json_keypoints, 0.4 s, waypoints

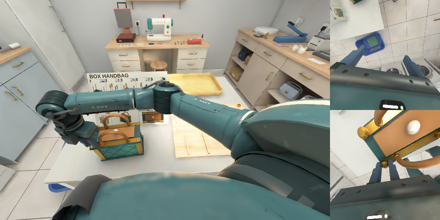R 439 102 150, -1 0 -100, -61 -79 0, 21. L 475 377 426, 0 0 -100, -61 79 0, 110. Base. Head -29 46. Camera 100 -39 576, 61 -34 -72, -49 -87 0
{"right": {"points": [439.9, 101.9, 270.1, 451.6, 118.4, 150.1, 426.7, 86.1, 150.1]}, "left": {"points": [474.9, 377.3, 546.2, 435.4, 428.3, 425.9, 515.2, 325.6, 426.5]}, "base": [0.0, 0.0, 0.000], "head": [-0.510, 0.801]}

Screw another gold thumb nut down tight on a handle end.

{"right": {"points": [439.4, 102.5, 270.1, 449.1, 103.6, 150.1, 429.1, 100.9, 150.2]}, "left": {"points": [475.3, 377.4, 545.8, 435.8, 428.3, 425.5, 515.5, 325.6, 426.1]}, "head": [-0.508, 0.801]}
